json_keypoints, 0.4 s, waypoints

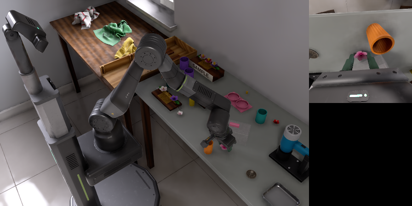R 438 -402 27, 34 2 -94, -3 100 1, 40. Base. Camera -240 -916 1068, 39 62 -69, 82 -57 -5
{"arm": {"points": [397.5, -403.5, 139.7, 439.2, -431.8, 26.6, 437.1, -371.4, 26.9]}, "base": [0.0, 0.0, 0.000]}

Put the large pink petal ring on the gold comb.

{"arm": {"points": [397.8, -378.9, 214.5, 434.9, -410.7, 101.4, 441.5, -355.5, 101.8]}, "base": [0.1, 0.3, 0.000]}
